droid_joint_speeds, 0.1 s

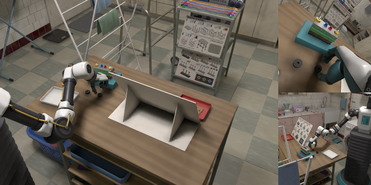R joints 12 36 100 17 -78 34, 489 -460 53, 0 0 -100, 87 -48 0, 37, tips 15 21 124, 23 74 125, 6 73 125, -10 40 66, -21 39 60. Torso joints 360. Base. Camera -612 -786 993, 76 7 -65, 9 -100 -1

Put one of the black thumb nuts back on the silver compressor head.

[0.01, -0.02, -0.01, -0.01, 0.00, -0.01, 0.77, 0.001, 0.030, -0.011, -0.001, -0.028, -0.005, 0.000, -0.013, -0.003, 0.000, 0.000, 0.000, 0.000, 0.000, 0.000, 0.000, 0.000, 0.000, 0.00]
